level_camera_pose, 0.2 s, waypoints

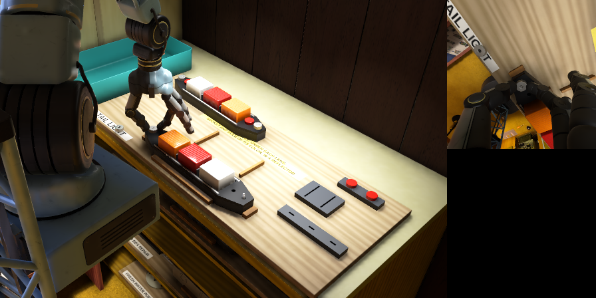R -164 750 1115, 0 100 0, 99 0 16, 18, tips 0 -22 175, 30 99 175, 0 20 178, -30 100 175. Base. Camera 827, 2 60 80, 100 -4 0
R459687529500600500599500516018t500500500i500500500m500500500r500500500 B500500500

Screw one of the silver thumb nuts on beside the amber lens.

R459688529500600500600500496018t500499500i500501500m500500499
